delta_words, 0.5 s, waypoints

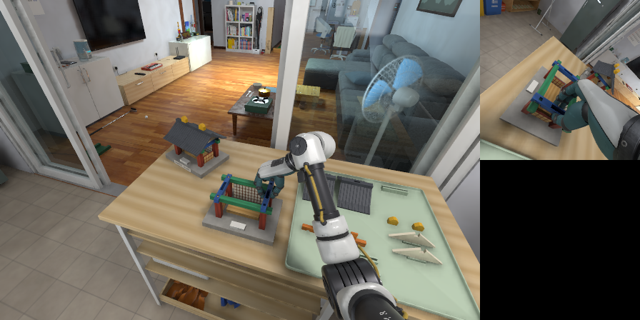R 91 504 495, -3 100 1, -95 -3 31, 13, tips 15 32 125, 24 60 126, 6 60 126, -10 43 56, -22 41 51. Base. Camera 630, 0 60 80, 100 -1 0

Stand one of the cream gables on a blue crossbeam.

R right 8 up 15 away 14 tipaway 0 open 10t500496500i499506500m500505500r500498504l500498503 B500500500
